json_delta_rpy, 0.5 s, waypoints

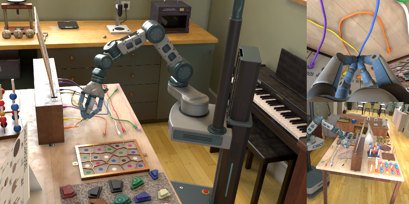R 556 221 62, 17 45 -87, -45 83 34, 4, tips 0 -14 157, 15 0 157, 0 9 160, -10 0 160. Base. Camera 37 1670 925, 12 -88 -45, -98 -17 7

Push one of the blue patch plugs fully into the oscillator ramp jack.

{"arm": {"position": {"x": -34.5, "y": 28.2, "z": -8.5}, "rotation": {"roll": 0.1, "pitch": 0.3, "yaw": 21.8}, "grip": 0.00, "thumb": {"thumb_x": 0.0, "thumb_y": 3.9, "thumb_z": -1.6}, "index": {"index_x": -7.2, "index_y": 0.0, "index_z": -3.3}, "middle": {"middle_x": 0.0, "middle_y": -13.1, "middle_z": -7.1}, "ring": {"ring_x": 12.5, "ring_y": 0.0, "ring_z": -6.9}}}
